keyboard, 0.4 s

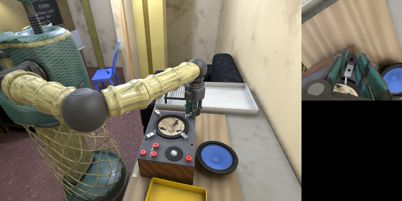R 169 532 670, 0 100 0, 54 0 -84, 27. Base. Camera 1551, -5 56 83, 100 8 0

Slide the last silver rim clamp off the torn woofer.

> a3 r27 s8 e5
